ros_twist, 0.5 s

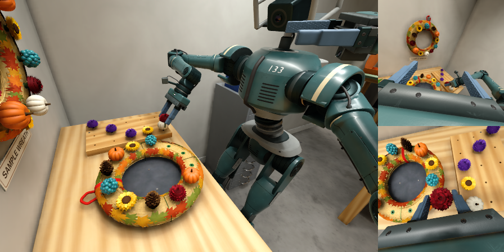R 431 -162 124, 58 4 -81, 8 -100 1, 52. L 309 218 471, 71 -70 -7, -69 -71 12, 110. Base. Camera 649 443 473, -42 -75 -51, -89 46 5

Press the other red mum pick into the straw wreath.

right_twist: {linear: {x: 0.021, y: 0.123, z: -0.054}, angular: {x: 0.00, y: 0.00, z: 0.00}}
right_gripper: {position: 0.042}
left_twist: {linear: {x: 0.000, y: 0.000, z: 0.000}, angular: {x: 0.00, y: 0.00, z: 0.00}}
left_gripper: {position: 0.110}
cmd_vel: {linear: {x: 0.000, y: 0.000}, angular: {z: 0.000}}
